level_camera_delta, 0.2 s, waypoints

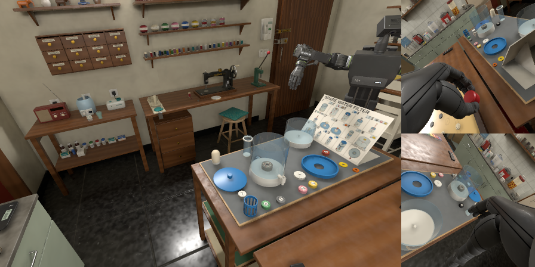R 588 437 1248, -1 100 -1, -62 -1 -79, 81, tips 13 -10 103, 18 89 104, 3 90 105, -11 90 102, -24 88 86. L 1144 460 826, -6 99 12, 92 0 38, 17, tips 12 -24 104, 20 -53 105, 5 -54 105, -9 -36 47, -18 -35 43. Base. Camera 1570, -3 52 86, 100 7 0

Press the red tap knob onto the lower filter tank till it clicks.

R500500500 L500501501500500500484t500490497i499503499m500506497r500500500l501501501 B500500500
